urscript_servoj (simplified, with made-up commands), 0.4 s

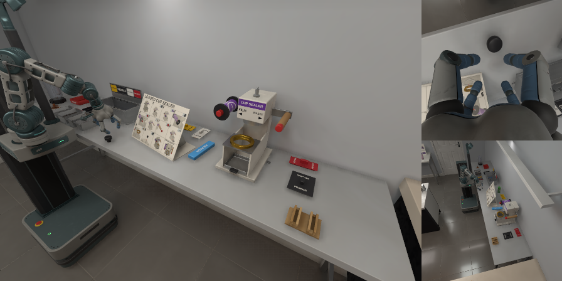R joints 5 -50 6 124 -28 41 -58, 363 302 114, -19 31 -93, -50 79 36, 72, tips 0 -45 157, 46 0 158, 0 46 158, -45 0 158. Torso joints 593. Base. Camera 1414 -274 647, -43 74 -52, 86 51 2
servoj([0.0951, -0.8812, 0.1126, 2.1642, -0.4833, 0.7127, -1.0041])
rq_move(141)
set_thumb([0.000, -0.045, 0.157])
set_index([0.046, 0.000, 0.158])
set_middle([0.000, 0.046, 0.158])
set_ring([-0.045, 0.000, 0.158])
set_torso([0.593])
set_base([0.000, 0.000, 0.0000])

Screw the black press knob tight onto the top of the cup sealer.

servoj([0.1588, -0.9340, 0.0949, 2.3632, -0.5000, 0.5025, -1.0329])
rq_move(167)
set_thumb([0.000, -0.040, 0.157])
set_index([0.038, 0.000, 0.157])
set_middle([0.000, 0.039, 0.156])
set_ring([-0.037, 0.000, 0.157])
set_base([0.000, 0.000, -0.0004])
